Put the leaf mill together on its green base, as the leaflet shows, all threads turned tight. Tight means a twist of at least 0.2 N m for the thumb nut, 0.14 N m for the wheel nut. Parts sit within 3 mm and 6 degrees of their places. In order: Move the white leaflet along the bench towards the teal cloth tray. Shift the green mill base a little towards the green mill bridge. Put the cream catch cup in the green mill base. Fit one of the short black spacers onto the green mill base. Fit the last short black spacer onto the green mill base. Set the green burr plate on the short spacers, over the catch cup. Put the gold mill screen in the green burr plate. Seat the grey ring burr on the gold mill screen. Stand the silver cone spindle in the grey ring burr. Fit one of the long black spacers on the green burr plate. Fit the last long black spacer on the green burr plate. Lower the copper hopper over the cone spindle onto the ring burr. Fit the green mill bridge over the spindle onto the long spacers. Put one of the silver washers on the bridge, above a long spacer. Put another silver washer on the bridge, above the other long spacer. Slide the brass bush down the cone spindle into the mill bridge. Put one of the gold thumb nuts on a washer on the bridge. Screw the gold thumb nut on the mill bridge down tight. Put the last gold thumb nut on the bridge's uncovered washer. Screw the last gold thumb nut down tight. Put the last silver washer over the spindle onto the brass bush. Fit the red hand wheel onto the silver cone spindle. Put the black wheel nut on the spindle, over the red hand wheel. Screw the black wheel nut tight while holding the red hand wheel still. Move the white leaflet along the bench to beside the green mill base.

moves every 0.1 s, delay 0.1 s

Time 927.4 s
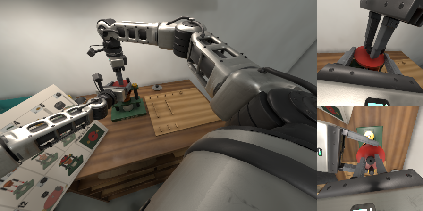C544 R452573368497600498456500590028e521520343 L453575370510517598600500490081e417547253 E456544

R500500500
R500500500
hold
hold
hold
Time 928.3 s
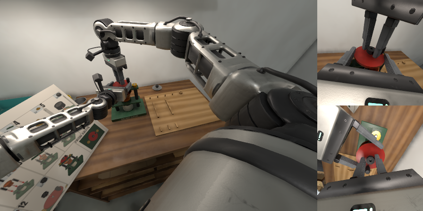C544 R452573368500600500423500564028e520520342 L453575370510517598600500490081e417548253 E456544

R500500500500470500500 L499504499
hold
R500501500 L500505499
hold
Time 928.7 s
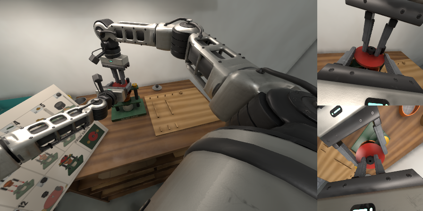C544 R452573368500600501405500532023e520521343 L453575370510516598600500490081e417548253 E456544

R500502501
R500502501499504500500
R500502501499522500500
R500502501500542500500
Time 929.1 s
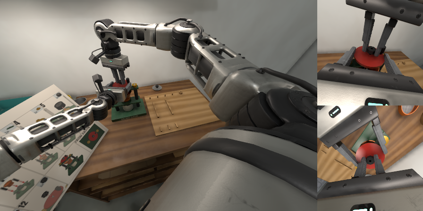C544 R452573369500600500408500539023e520521343 L453575370510516598600500490081e417549253 E456544

R500502500500551500500
R500502500500553500500e499497500
R500502500499553500500
R500502500499553500500
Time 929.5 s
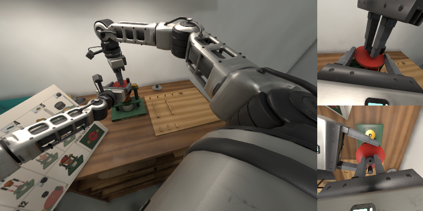C544 R452573369500600501460499591023e520520343 L453575370510516598600500490081e417549253 E456544

R500502500499553500500
R500502500499552500500
R500502500499552500500
R499502499499553500500e498495499
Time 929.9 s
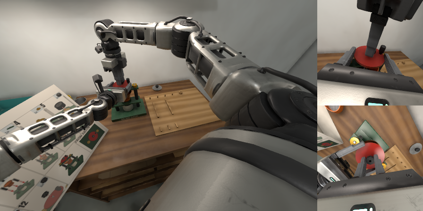C544 R453573369500600501537499593023e520520343 L453575370510516598600500490081e417549253 E456544

R499502499499553500500
R499502499499552500500
R499502499499552500500 L499505501
R499502499499553500500
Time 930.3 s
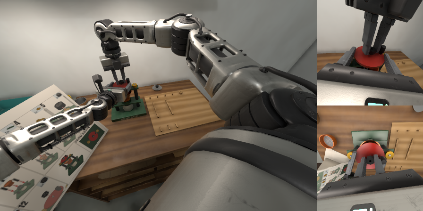C544 R453573369500600501592499538023e520518342 L453575369510516598600500490081e416549253 E456544

R499502499499553501500
R499502499499552501500
R499502499499552500500
R498502499499552500500
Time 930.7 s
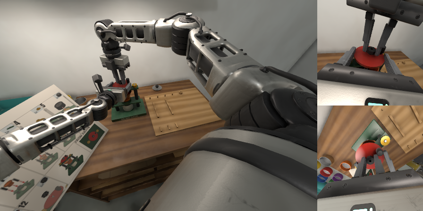C544 R453573369500600500588500452023e520518342 L452575370510516598600500490081e416549253 E456544

R498502499500553500500
R499502500500553501500e500496500
R499502500499552501500
R498502500499549500500
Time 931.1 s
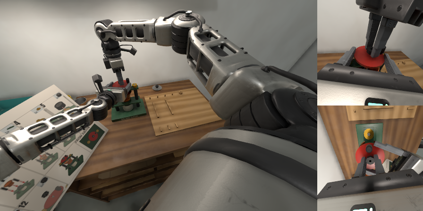C544 R453574369500600500526500404023e520516342 L452575370509516598600500490081e416549253 E456544

R498502500500530500500
R499502500500510500500
hold
hold
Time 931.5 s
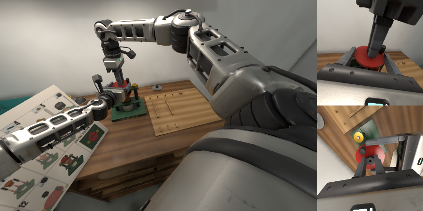C544 R453574369500600500499500400023e519516342 L452575370509516598600500491081e417549253 E456544

R499502500500500501510
R498502500500500501505
hold
hold
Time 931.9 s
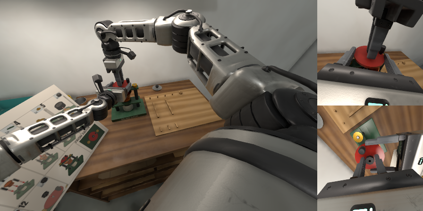C544 R452574369499600500499500400028e520516342 L452575370510516598600500490081e417549253 E456544

R500500500500488500500
R500500500500467499500
R500500501500453499500
R500501501500449500500
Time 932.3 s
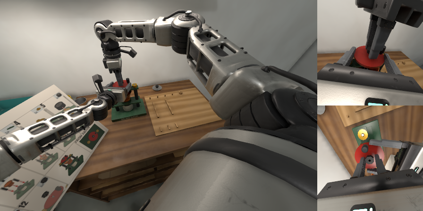C544 R452574368500600500540500409028e519517342 L453575370510516598600500490081e417549253 E456544

R500501501500448500500
R500500500500448500500
R500500500500449500500e499498500
R500501501500449500500
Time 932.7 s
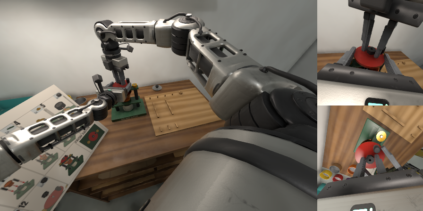C544 R452574368500600500589500455028e520518342 L453575370510516598600500490081e417549253 E456544

R500500501500448500500
R500501501500448500500
R500500500500449500500
R500500501500449500500
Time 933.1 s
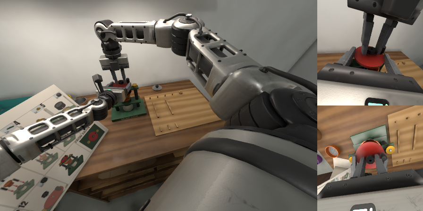C544 R452574368500600500595500532028e520518342 L453575370510516598600500490081e417549253 E456544

R500501501500448500500
R500501500500448500500
R500500500500449500500
R499500501500449500500
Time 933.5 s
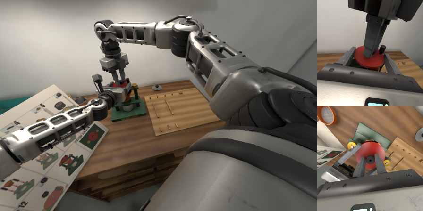C544 R453574368500600500545500589028e520520343 L453575370510516598600500490081e417549253 E456544

R499501501500449500500
R500501500500448500500
R500500500500448500500
R500500501500449500500
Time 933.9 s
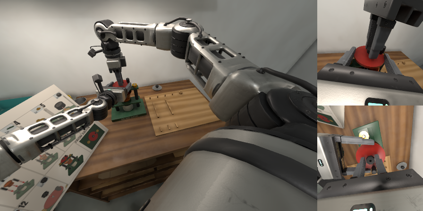C544 R452574368500600500459500591028e520521343 L453575370510516598600500490081e417549253 E456544

R500501501500449500500e500498500
R500500500500448500500
R500500500500448500500
R500501501500449500500
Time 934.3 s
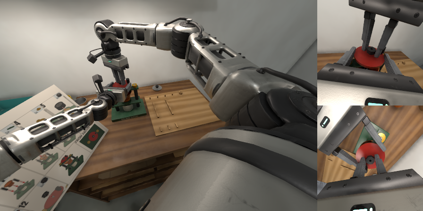C544 R452574368500600500407500536028e520521343 L452575370510516598600500490081e417549253 E456544

R499501501500449500500
R499500500500449500500
R500500500500448500500
R500500501500448500500
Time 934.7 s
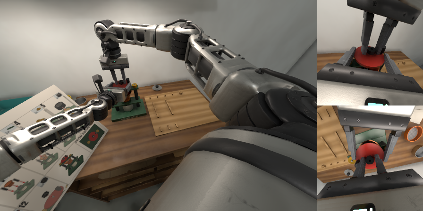C544 R452574368499600500405500469028e520522343 L453575370510516598600500490081e417549253 E456544

R500501501500460500500
R499501500500481500500
hold
hold
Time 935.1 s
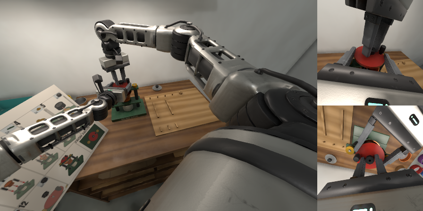C544 R452574369499600500429500429028e520523343 L453575370510516598600500490081e417549253 E456544

R500500500500501499472
hold
R500501501500500500500
hold
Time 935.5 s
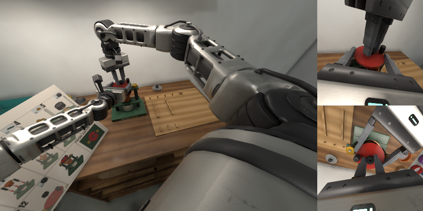C544 R452574368500600500429500429022e520522343 L452575370510516598600500490081e417549253 E456544

hold
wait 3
R499502501
hold
hold
